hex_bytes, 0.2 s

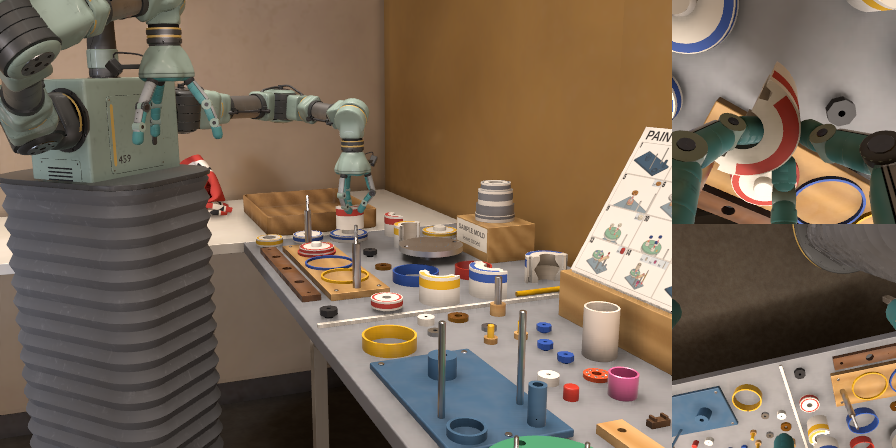R -294 103 1271, 0 100 0, 46 0 89, 142, tips 0 -82 147, 71 41 147, -71 41 147. L 39 357 1850, 0 100 0, 99 0 -16, 22, tips 0 18 146, 19 -11 147, -15 -9 146. Base. Camera 473, 0 21 98, 100 2 0

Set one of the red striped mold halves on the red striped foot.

8008008008008008000008008008008008008008008008007637717D97F580246DF2E800800800800800800800800800800800800
